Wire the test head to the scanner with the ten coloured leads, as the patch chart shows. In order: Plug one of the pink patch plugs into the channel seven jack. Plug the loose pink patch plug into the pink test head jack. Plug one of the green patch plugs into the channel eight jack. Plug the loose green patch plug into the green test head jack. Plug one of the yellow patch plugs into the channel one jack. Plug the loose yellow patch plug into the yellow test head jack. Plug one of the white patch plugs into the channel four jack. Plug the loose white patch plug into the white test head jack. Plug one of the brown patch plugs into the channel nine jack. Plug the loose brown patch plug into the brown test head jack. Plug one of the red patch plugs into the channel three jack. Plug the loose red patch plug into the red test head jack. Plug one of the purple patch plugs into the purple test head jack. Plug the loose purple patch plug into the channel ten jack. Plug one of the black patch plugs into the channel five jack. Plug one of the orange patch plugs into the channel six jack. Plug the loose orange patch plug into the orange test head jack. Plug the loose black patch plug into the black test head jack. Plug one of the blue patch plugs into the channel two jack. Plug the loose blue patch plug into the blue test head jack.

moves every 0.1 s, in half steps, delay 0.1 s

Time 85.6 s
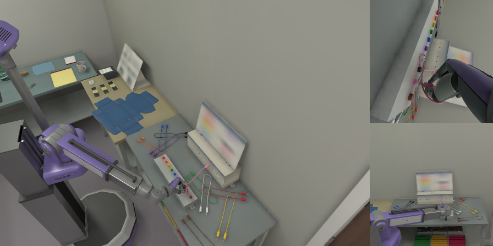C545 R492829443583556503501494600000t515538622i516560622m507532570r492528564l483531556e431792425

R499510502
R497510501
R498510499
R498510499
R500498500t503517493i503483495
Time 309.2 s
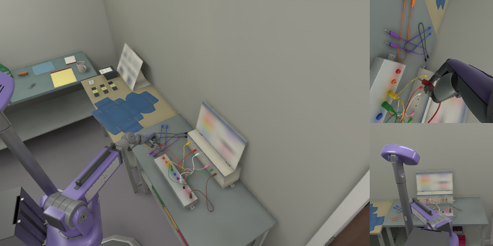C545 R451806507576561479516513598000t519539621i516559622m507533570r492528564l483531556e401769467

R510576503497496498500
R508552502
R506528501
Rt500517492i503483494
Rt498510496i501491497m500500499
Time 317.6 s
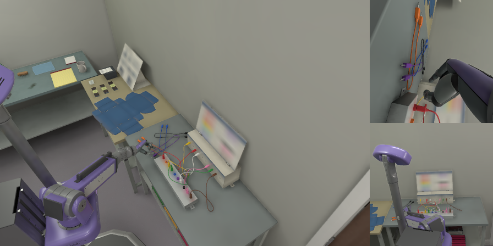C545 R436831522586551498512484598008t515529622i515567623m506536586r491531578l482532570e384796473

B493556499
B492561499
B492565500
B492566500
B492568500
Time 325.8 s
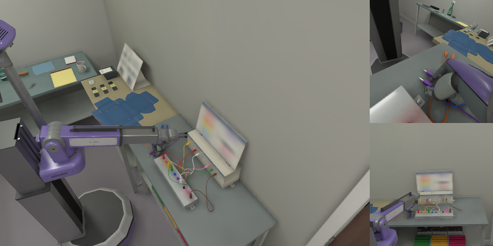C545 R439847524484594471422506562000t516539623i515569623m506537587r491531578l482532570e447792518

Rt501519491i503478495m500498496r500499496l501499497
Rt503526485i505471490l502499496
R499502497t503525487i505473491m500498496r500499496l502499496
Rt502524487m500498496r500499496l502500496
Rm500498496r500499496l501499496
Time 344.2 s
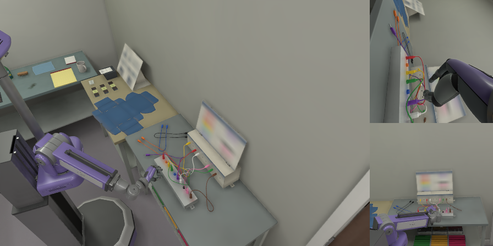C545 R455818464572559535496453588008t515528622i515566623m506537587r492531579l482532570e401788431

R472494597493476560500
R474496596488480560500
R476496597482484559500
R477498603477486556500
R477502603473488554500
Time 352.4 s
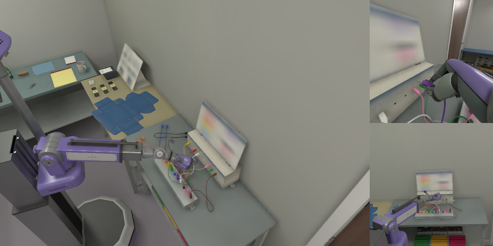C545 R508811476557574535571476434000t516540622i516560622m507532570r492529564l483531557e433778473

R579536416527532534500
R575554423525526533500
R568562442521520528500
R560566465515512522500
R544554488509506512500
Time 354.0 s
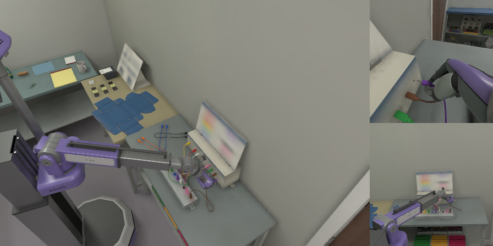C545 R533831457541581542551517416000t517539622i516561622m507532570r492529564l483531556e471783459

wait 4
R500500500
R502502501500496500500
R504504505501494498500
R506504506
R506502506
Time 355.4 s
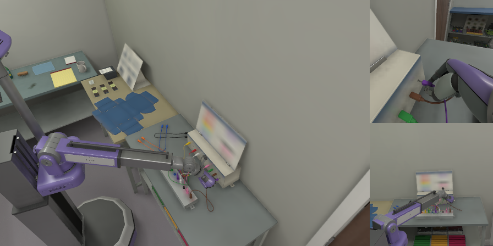C545 R536832459540581543554517418000t517539622i516561622m507532570r492529564l483531556e473785459

R506496506t502515494i502484496
R498498499t503519492i503480494
Rt504519492
Rt504520491
Ri503483494
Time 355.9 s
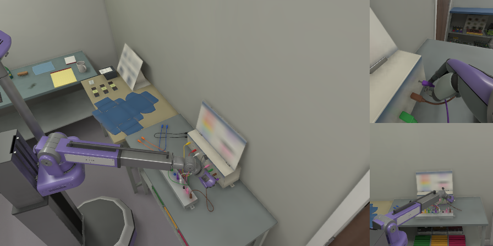C545 R536832459540581543554517418000t516539622i516560622m507532570r492529564l483531556e474784459

hold
hold
Rt503522489i503479493
R499498502500502500500t505531482i506469487m500500501l500500501
R502498504500506500500t506538475i508461480
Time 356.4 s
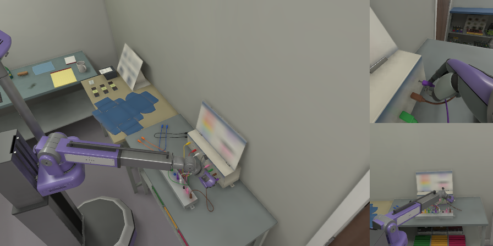C545 R536832459540581543554517418000t517540622i516561622m507532570r492529564l483531556e474784459

R503498506500508500500i509460479
R507498508499510502500t507538475
R507498511499514502500i509460478
R509498512499516502500i509459478
R511498513497516501500
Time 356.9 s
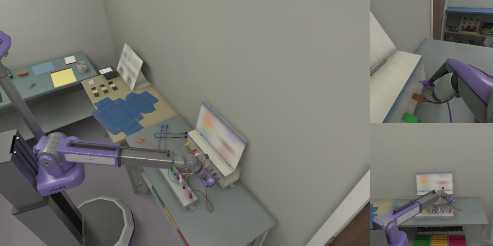C545 R537832460542581540549517415000t515541622i516561622m507532570r492529564l483531557e475784463

R512498511497514501500
R512498511499514502500
R513500514499514502500
R514500515499510502500
R514500515500508500500t509537475m500500499
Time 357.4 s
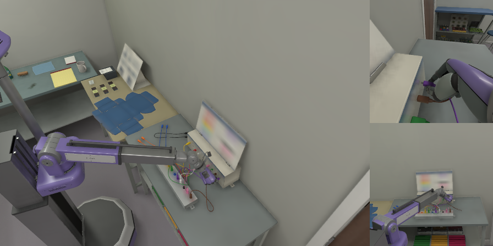C545 R538832461546583533535517408000t513542621i516562622m507533570r492529564l483531557e478784469

R514500515
R514500515500502500500
hold
R513502514
R511502513
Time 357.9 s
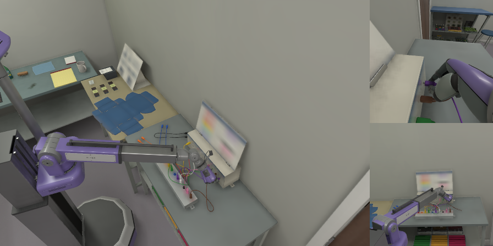C545 R539832462546583530530517406000t509545619i515564622m507533570r492529564l483531557e480783471

Rt512533478
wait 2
R512500511501498498500
R513500514501500498500
R513500514
R514498515500500500500
hold
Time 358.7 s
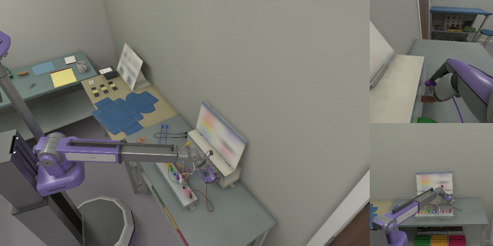C545 R539832462547583529529517406000t508546619i515565623m507533570r492529564l483531557e480783472

R514500515
hold
hold
R505502507502492497500t510525485i507465486
R501502503502484497500t503509496i502487497
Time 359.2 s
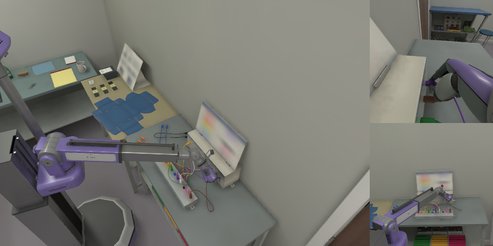C545 R540832463546584529529517406000t508546619i515565623m507533570r492529564l483531557e481783473

R499502502502476497500t500499500i500501500r500501500
R498502499502476497500r500500499
R498502499502484497500r500500499
Rt500499500i500499500r500499500
R498498499501498498500t499497500i500501500
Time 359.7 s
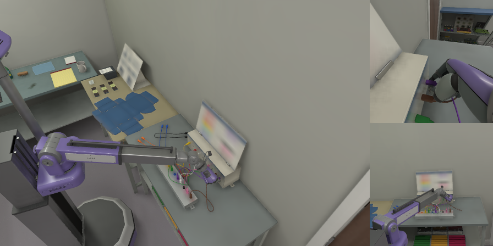C545 R540832463544582537543517411000t509544619i515568623m507533570r493529564l483531557e478784468

Rt501491501i500504500m500500504r500500503l500499504
R498498499t504487502i500504500m500501507r499501506l500500504
Rt505489502i500503500m499502512l500501509
Rt505490503i500500499r499503506l500500505
R496492500t504490503i500498500m500502506r499502505l500500506
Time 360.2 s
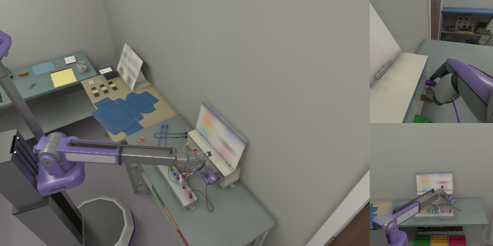C545 R540832463544582537544517412002t512536620i515572623m507533577r492529570l483531562e478784467

R492482498t503490502i500497500m500501503l500500505
R481466501t502490502i500497500m500501503r500500502
R466446503t500492501i500497500m500501503r500500502
R446440522501502498500t499497501i500497500m500501503r500500502l500501502
R423444550503504499500t498503500i500497500l500501502
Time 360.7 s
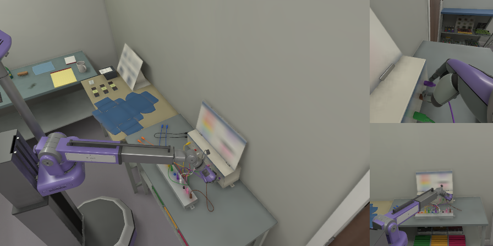C545 R537826463544582537544517412013t517525623i515569623m506535585r491531576l482531568e475779467

R407460576502506504500t498504499r500500501
R400476588503508506500t499504499i500499500l500501502
R400488592502510508500
R397494593501512510500
R400496597499514509500
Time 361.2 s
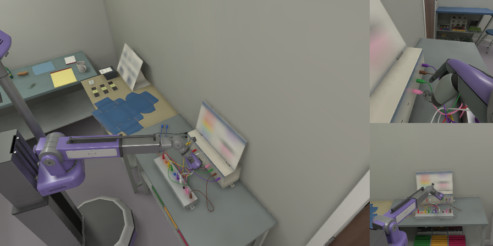C545 R515817480544582536538520409008t515528622i515566623m506536586r491532578l482532570e454770483

R408498599498514508500
R414500608496514507500
R424500615497514505500
R434500621495514504500
R444500625495514501500
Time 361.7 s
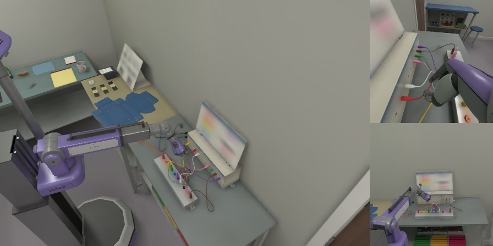C545 R492817506544585529525519405008t515528622i515566623m506536586r491532578l482532571e437768509

R452502630491514499500
R458506633492512498500
R462514633490512497500
R465528628490510497500
R471548617489510498500
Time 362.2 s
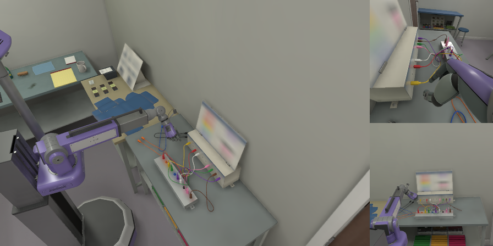C545 R481818538548586517513512402008t515528622i515566623m506536586r491532578l482532571e429771542

R476574602487508499500
R491584576487508502500
R512580551489506503500
R525560528494504503500
R527538513
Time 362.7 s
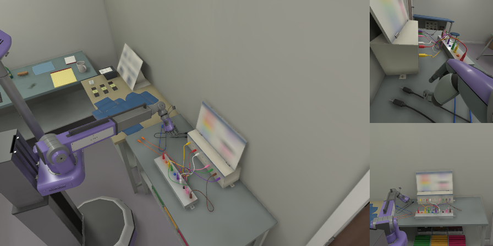C545 R477836561549587504506501400008t515528622i515566623m506536586r491532578l482532571e430788570

R518516501
R509504496
hold
hold
hold
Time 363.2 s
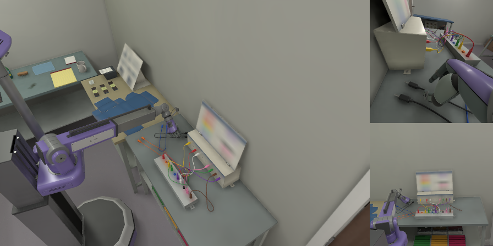C545 R481841563548588502506500400008t515528622i515566623m506536586r491532578l482532571e434793572

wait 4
R504498498
R508498498503502499500
R517500498505502499500
R526502499505502499500
R532506500507502500500
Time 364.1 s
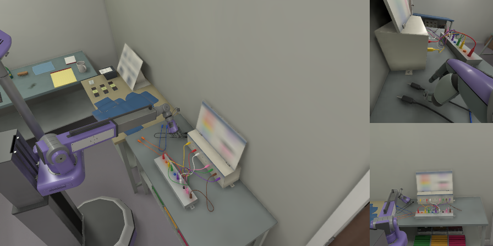C545 R484842563549587504505502400008t515528622i515566623m506536586r491532578l482532571e436793572

R531506502508502498500
R527510502
R523514500
R514516499
R505510499
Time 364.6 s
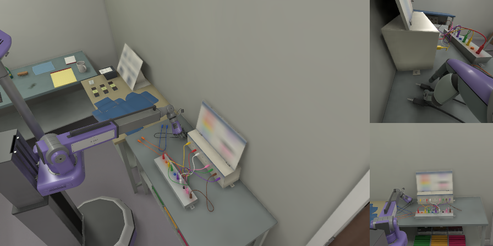C545 R491844564550587506503506400008t515528622i515566623m506536586r491532578l482532571e443795572

R499504497
hold
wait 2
R498500499t500503500i501496499
R498502499t500504500i501495499
R498502499t500504500i500497500
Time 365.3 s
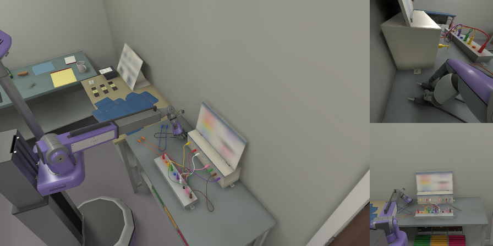C545 R492846564550587507503506400007t515529622i515565623m506536586r491532578l482532571e444797572

R499502497t500504500i499502500
Rt499504500
Rt499505500i500499500
Ri500496499
Rt499505500i501496499
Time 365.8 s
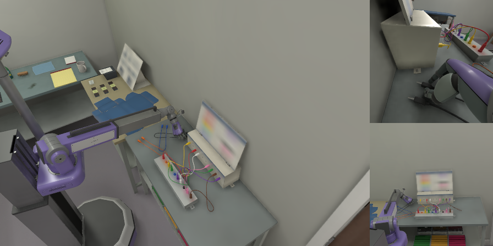C545 R491847564550586507504506400001t516534622i516563622m506536586r491532578l482532571e444798572

Rt499505500
Rt499505498i499502501
Rt500515493i501491498m500499497r500499496l501500497
Rt501523488i503480493m500498496l502499496
Rt502523488i504475491m500498496r500499496
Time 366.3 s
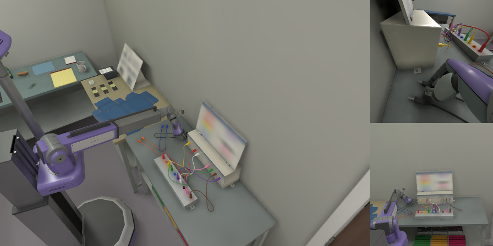C545 R491847564550586507504506400000t516538622i516562622m506536586r491532578l482532570e444798572

Rt503523489i505473490m500498496r500499496l502500496
Rm500498496r500499496l502499496
Rt502520491i501476491m500498496r500499496l501499496
Rt503523489i504474490m501499496r500499496l501499496
Rm501499496r500499496l500500497
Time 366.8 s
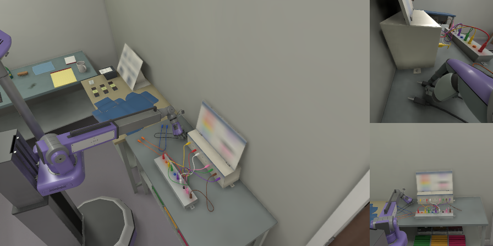C545 R492847564550587507504506400000t516540621i517561622m506534581r492530572l484531563e444798572

Rm500499496r500499496l500500497
Rm500499496r500499496
Rm500499496r500500496l500500498
R499494497t504523489m500499496r500500496
R499484497m500499496l501501499
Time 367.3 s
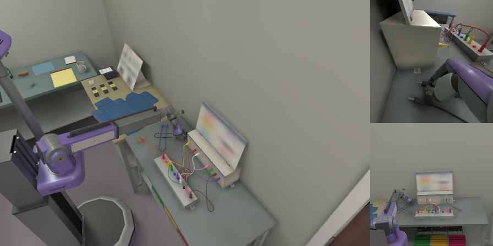C545 R492847564550586507504506400000t516540621i517561622m507533576r492528567l483530558e444798572

R498464496502498501500t503520491i503478492m500499496r500500497
R493442492504496500500t502512495i501486496m500500497r500500497l501501499
R483422481508490498500t502509497i501490497m500500497
R471410467510484499500m500501498
R453418450511476502500l500500501
